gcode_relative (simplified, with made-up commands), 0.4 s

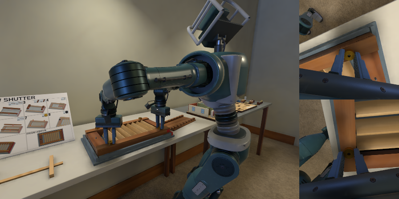R 284 119 80, -1 -1 -100, 99 -15 0, 23. L 374 408 77, 0 0 -100, 80 60 0, 22. Base. Camera -134 777 388, 59 -78 -19, -80 -60 0

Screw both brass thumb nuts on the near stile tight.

T1 G91 G1 X-0.4 Y-0.5 Z-0.1 A0.2 B-0.1 C-46.1 S0.3
T2 G91 G1 X0.1 Y0.1 Z-0.3 A0.0 B0.0 C-46.8 S0.0
